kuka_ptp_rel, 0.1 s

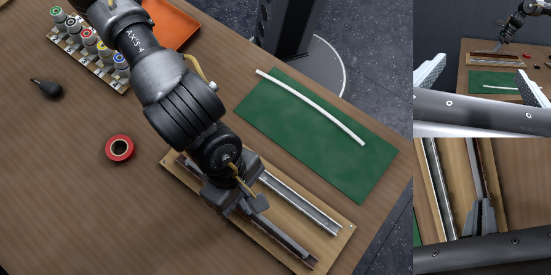R joints 67 63 -71 87 -63 -5 -104, 580 -451 67, 35 23 -91, 55 -84 0, 4. L joints 20 27 -20 128 -48 -13 -128, 473 43 227, 41 -91 -7, -91 -41 -8, 110. Torso joints 728. Camera 678 -540 715, -37 8 -93, 30 95 -4

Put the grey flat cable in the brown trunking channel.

R: PTP_REL {A1 -0.85, A2 -0.22, A3 0.44, A4 -0.54, A5 0.39, A6 -0.13, A7 -0.58}
R: GRIP(0.4)
